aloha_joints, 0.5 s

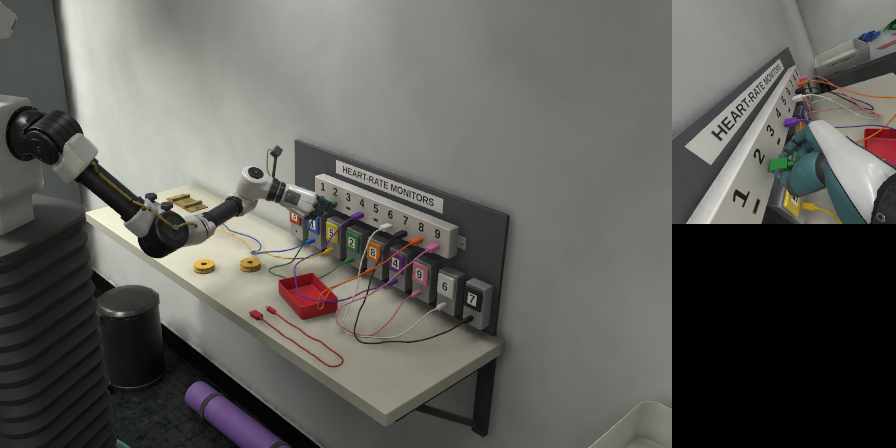R joints 16 37 75 -29 -64 149, 507 -649 1062, 79 -43 -44, -48 -87 -2, 3, tips 13 35 124, 15 63 125, 7 44 63, -10 41 57, -22 42 51. Torso joints 444. Base. Camera -1219 -1361 1829, 85 34 -41, 37 -93 1
[0.271, 0.638, 1.310, -0.509, -1.109, 2.599, 0.03, 0.013, 0.035, 0.124, 0.015, 0.063, 0.125, 0.007, 0.044, 0.063, -0.010, 0.041, 0.057, -0.022, 0.042, 0.051, 0.444, 0.000, 0.000, 0.000]

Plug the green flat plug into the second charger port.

[0.323, 0.610, 1.240, -0.545, -1.095, 2.610, 0.00, 0.019, 0.065, 0.110, 0.021, 0.031, 0.110, 0.007, 0.045, 0.062, -0.011, 0.042, 0.056, -0.021, 0.041, 0.052, 0.444, 0.000, 0.000, 0.000]
